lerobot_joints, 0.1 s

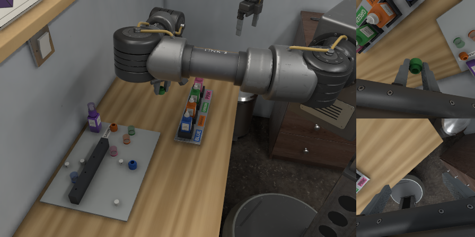R joints 107 33 -112 99 -76 12 155, 541 -265 203, 0 0 -100, 0 -100 0, 110. L joints 93 39 -100 108 -71 -12 139, 549 241 146, 25 -8 -97, 33 95 0, 26. Torso joints 764. Base. Camera -69 847 815, 48 -55 -68, -73 -68 3
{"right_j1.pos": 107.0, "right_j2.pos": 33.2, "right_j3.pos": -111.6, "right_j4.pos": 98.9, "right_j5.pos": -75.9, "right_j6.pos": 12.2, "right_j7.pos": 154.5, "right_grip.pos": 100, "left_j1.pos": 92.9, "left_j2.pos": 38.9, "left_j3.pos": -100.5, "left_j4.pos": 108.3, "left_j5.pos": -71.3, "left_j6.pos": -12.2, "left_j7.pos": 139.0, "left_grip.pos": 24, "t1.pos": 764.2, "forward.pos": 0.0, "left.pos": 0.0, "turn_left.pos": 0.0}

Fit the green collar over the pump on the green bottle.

{"right_j1.pos": 106.9, "right_j2.pos": 33.2, "right_j3.pos": -111.6, "right_j4.pos": 98.9, "right_j5.pos": -75.8, "right_j6.pos": 12.1, "right_j7.pos": 154.5, "right_grip.pos": 100, "left_j1.pos": 95.3, "left_j2.pos": 31.2, "left_j3.pos": -102.6, "left_j4.pos": 112.1, "left_j5.pos": -71.6, "left_j6.pos": -12.4, "left_j7.pos": 148.6, "left_grip.pos": 14, "t1.pos": 766.2, "forward.pos": 0.0, "left.pos": 0.0, "turn_left.pos": 0.0}
